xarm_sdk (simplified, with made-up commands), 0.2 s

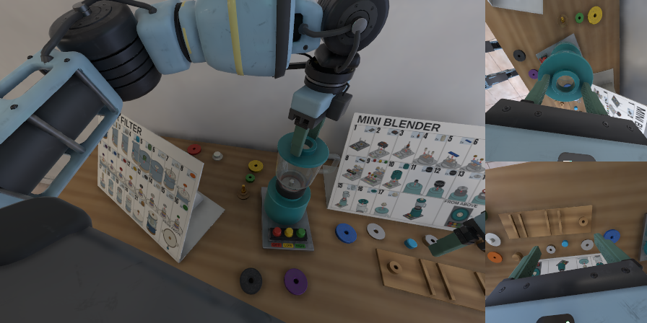R 466 -338 158, 0 0 -100, -28 96 0, 103. L 515 19 292, 0 0 -100, 94 -34 0, 61. Base. Head 22 48. Camera 192 29 556, 62 25 -74, 37 -93 0
right.set_servo_cartesian([466.0, -338.1, 157.7, 179.8, 0.1, -163.8])
right.set_gripper_position(795)
left.set_servo_cartesian([514.8, 18.8, 292.5, -179.9, 0.0, 69.9])
left.set_gripper_position(475)
base.move(0.0, 0.0, 0.0)
head.move(22.0, 47.9)

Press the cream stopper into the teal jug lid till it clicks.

right.set_servo_cartesian([479.7, -324.0, 181.7, 179.9, 0.1, -163.8])
right.set_gripper_position(741)
left.set_servo_cartesian([513.3, 27.9, 315.5, -180.0, 0.1, 69.9])
base.move(0.0, 0.1, 0.0)
